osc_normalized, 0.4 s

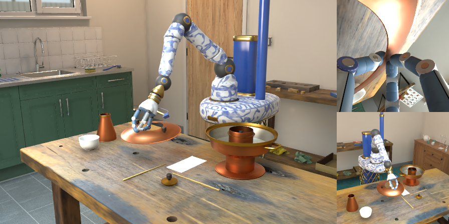R 616 -107 914, 64 -8 -76, 76 -9 65, 2, tips 0 -18 146, 5 0 144, -4 0 144. Base. Camera 1640 963 1363, -73 -63 -24, -65 76 -2

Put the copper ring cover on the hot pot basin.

[-0.136, 0.411, 0.373, -0.011, -0.039, 0.001, 0.56, 0.000, 0.000, 0.000, 0.000, 0.000, 0.000, 0.000, 0.000, 0.000, 0.000, 0.000, 0.000]
